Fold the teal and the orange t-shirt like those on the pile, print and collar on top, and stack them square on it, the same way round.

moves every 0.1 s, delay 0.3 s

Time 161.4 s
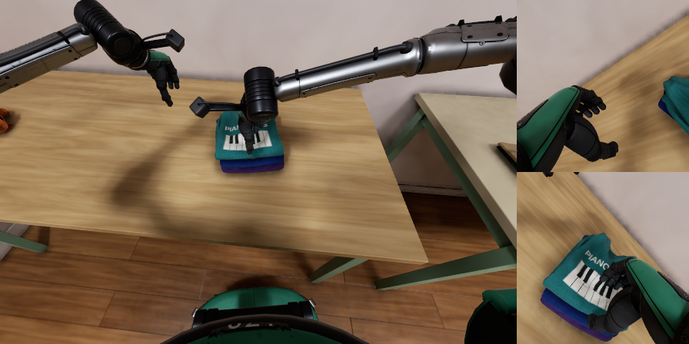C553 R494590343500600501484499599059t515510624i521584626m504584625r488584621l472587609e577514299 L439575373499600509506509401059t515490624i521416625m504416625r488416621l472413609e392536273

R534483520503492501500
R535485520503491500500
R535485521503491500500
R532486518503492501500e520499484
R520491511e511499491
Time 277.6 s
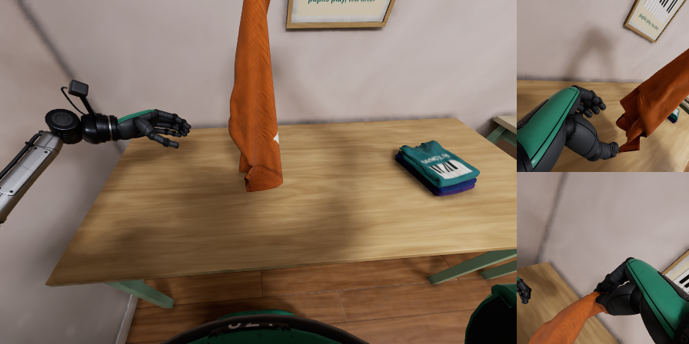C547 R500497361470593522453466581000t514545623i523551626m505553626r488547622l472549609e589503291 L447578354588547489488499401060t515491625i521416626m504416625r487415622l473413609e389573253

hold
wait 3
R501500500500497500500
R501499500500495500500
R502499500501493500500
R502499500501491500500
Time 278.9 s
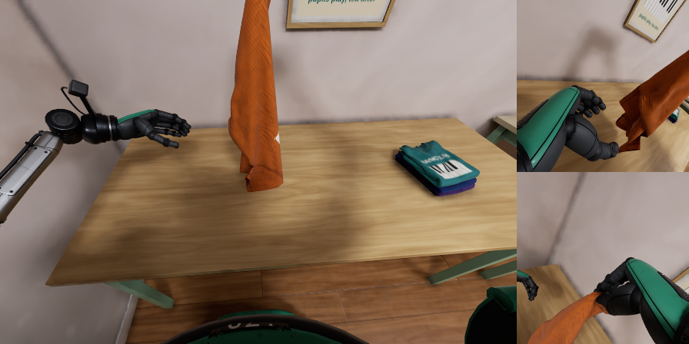C547 R500497361468593518442465573000t514545623i523551626m505553626r488547622l472549609e589505292 L447578354588547489488499401060t515491625i521416626m504416625r487415622l473413609e389573253

R503499500502486500500
R503500500501486500500
R503500500501485499500e492502505
R502500500502485499500
R502499500502485499500
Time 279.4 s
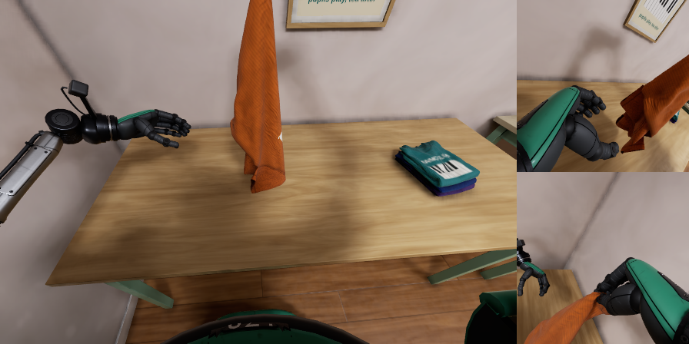C547 R502497360465593514425464555000t513545623i522550626m505554626r488547622l472549609e588509295 L447578354588547489488499401060t515491625i521416626m504416625r487415622l473413609e389573253

R502499500502485499500
R503499500502486499500
R503500500502486499500
R502500500501486499500
R501499500501487500500
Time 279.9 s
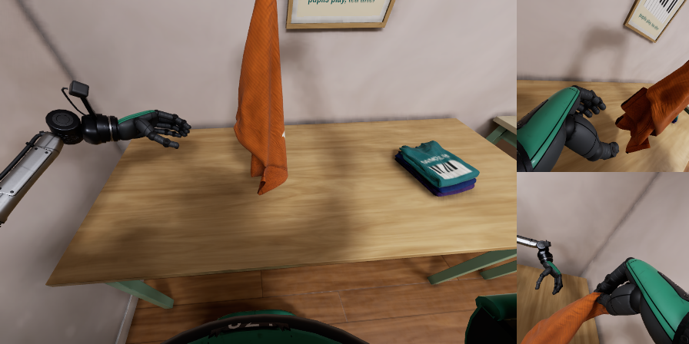C547 R503497360464593507412464531000t513546623i522550625m505554627r488547622l472549609e582511298 L447578354588547489488499401060t515491625i521416626m504416625r487415622l473413609e389573253

R501499500502489500500
R502499500501490499500
R502499500501491499500
R501499499501492499500
R501500499501493499500i496476487
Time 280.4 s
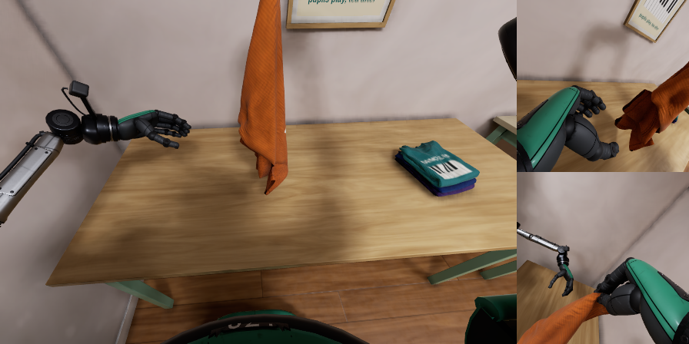C547 R504497360464593501407464508000t512546623i522549625m504555627r488547622l472549609e573510301 L447578354588547489488499401060t515491625i521416626m504416625r487415622l473413609e389573253

hold
hold
hold
hold
hold
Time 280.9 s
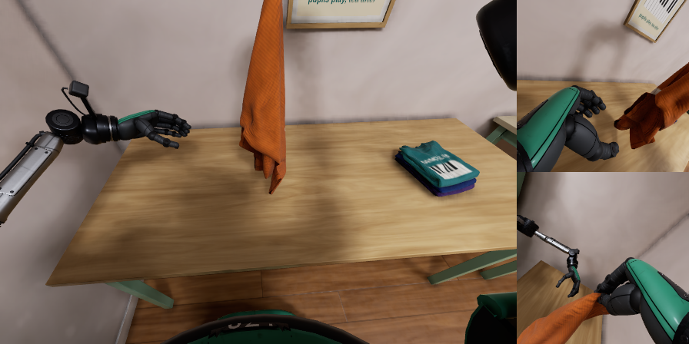C547 R505497360466594498406466495000t512546623i522549625m504555627r488547622l472549609e566507302 L447578354588547489488499401060t515491625i521416626m504416625r487415622l473413609e389573253

hold
hold
hold
hold
hold
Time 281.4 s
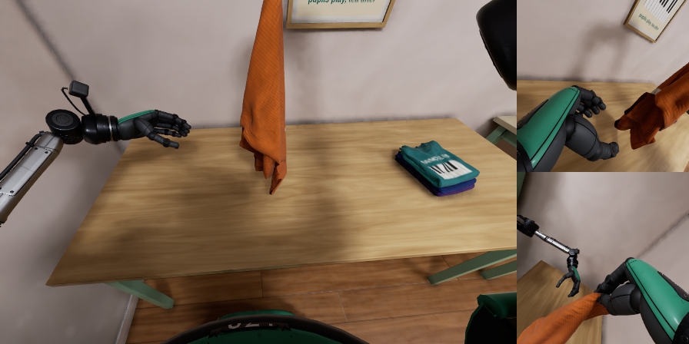C547 R505497360466594498406466495000t512546623i522549625m504555627r488547622l472549609e566507302 L447578354588547489488499401060t515491625i521416626m504416625r487415622l473413609e389573253

hold
hold
hold
hold
hold
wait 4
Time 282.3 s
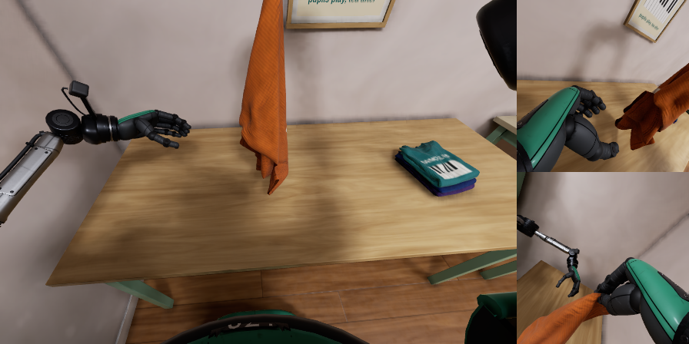C547 R505497360466594498406466495000t512546623i522549625m504555627r488547622l472549609e566507302 L447578354588547489488499401060t515491625i521416626m504416625r487415622l473413609e389573253

hold
hold
hold
hold
hold
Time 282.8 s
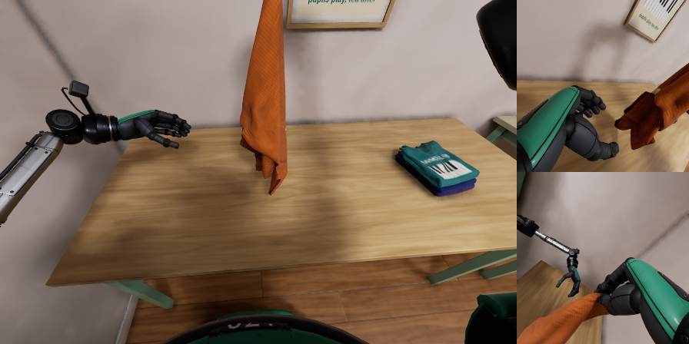C547 R505497360466594498406466495000t512546623i522549625m504555627r488547622l472549609e566507302 L447578354588547489488499401060t515491625i521416626m504416625r487415622l473413609e389573253

hold
L503500504501501500500
L507500510501502500500
L510500513500503501500
L512501514500503501500
L513502515500503501500
L514501515500504501500
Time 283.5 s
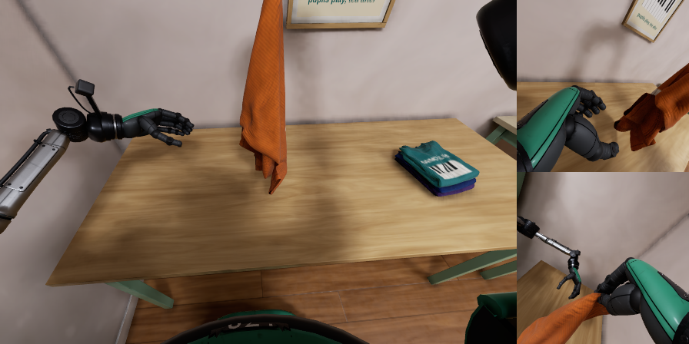C547 R505497360466594498406466495000t512546623i522549625m504555627r488547622l472549609e566507302 L448578356587547487485500401060t515491625i521416626m504416625r487415622l473413609e391574256

L516502514500504501500
L517503513501504501500
L518503512501504501500
L520503512500504501500
L521504510500504501500
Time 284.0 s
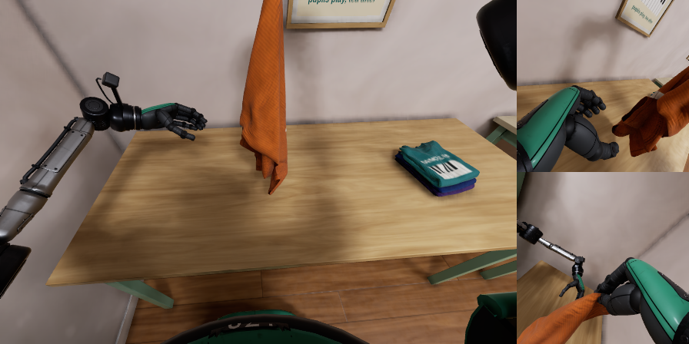C547 R505497360466594498406466495000t512546623i522549625m504555627r488547622l472549609e566507302 L456580364585548481478500402060t515491625i521416626m504416625r487415622l473413609e399573266

L521505508500504501500
L521506506500503500500
L521505505501503500500
L521505504501503500500
L521505502500503500500
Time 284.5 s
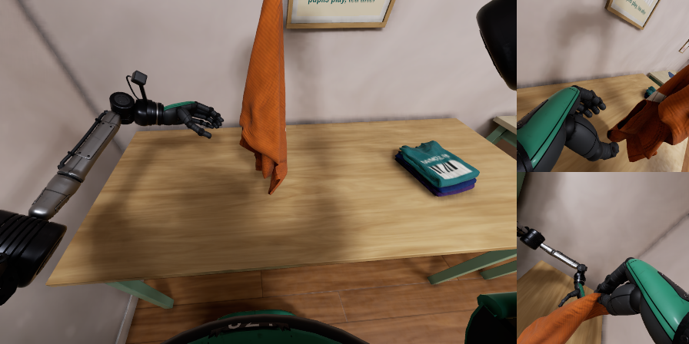C547 R505497360466594498406466495000t512546623i522549625m504555627r488547622l472549609e566507301 L467582369583550474470499405060t515491625i521416626m504416625r487415622l473413609e407572276

L520506499500502500500
L520507496500502500500e504502501
L519508493
L518506492500501500500
L517506491500501500500
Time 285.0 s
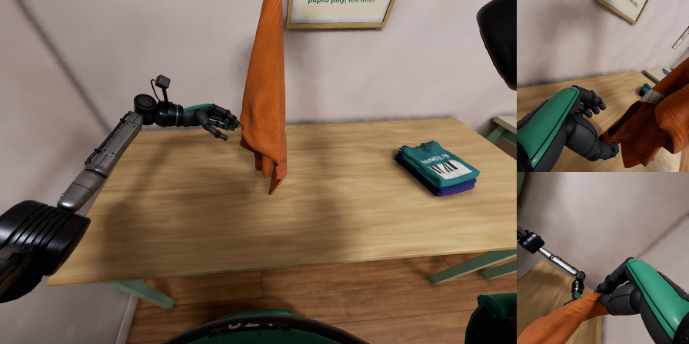C547 R505497360466594498406466495000t512546623i522549625m504555627r488547622l472549609e566507301 L478585370581550470465500406060t515491625i521416626m504416625r487415622l473413609e414573280

L516505490500502500500
L513506491
L511504493
L506502495
hold
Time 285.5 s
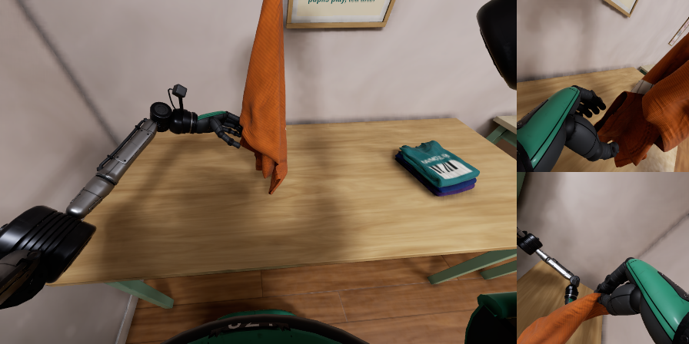C547 R505496360466594498406466495000t512546623i522549625m504555627r488547622l472549609e566507301 L487589366580550467463500407060t515491625i521416626m504416625r487415622l473413609e416575279

hold
hold
L501500500t500498500i500502500m500503500r500503500l500503500
L502501499t500496500i500504500m500505500r500505500l500505500
L502501499t500496500i500504500m500505500l500505500
Lt500496500i500505500m500505500r500505500l500505500
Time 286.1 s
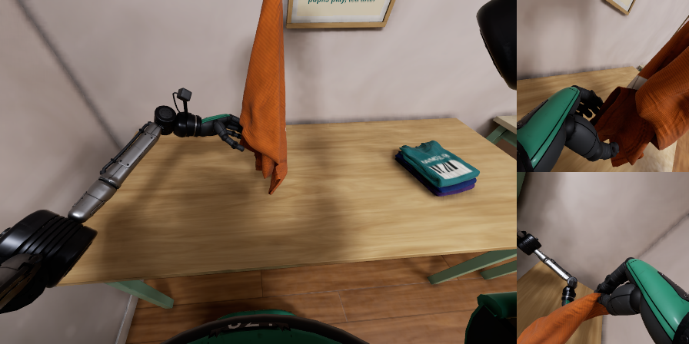C547 R505496360466594498406466495000t512546623i522549625m504555627r488547622l472549609e566507301 L489590364580550467463500407060t515491625i521416626m504416625r487415622l473413609e416577278

Lt500496500i500505500m500505500r500505500l500505500
Lt500496500i500505500m500505500r500505500l500505500
Lt500496500i500506500m500505500r500505500l500505500
Lt500496500i500506500m500505500r500505500l500505500
Lt500496500i500506500m500505500r500506500l500505500
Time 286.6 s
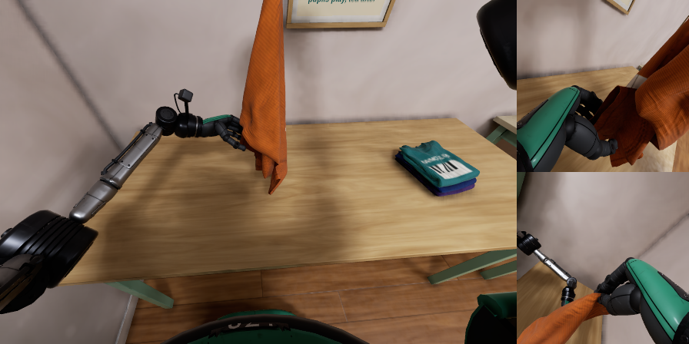C547 R505496360466594498406466495000t512546623i522549625m504555627r488547622l472549609e566507301 L490590364580550467463500407049t515486625i521422626m504423625r487422622l473421609e416577278

Lt500495500i500506500m500505500r500506500l500505500
Lt500495500i500506500m500505500r500506500l500505500
Lt500495500i500506500m500505500r500506500l500505500
Lt499495500i500506500m500505500r500506500l500505500
Lt499495500i500506500m500505500r500506500l500505500
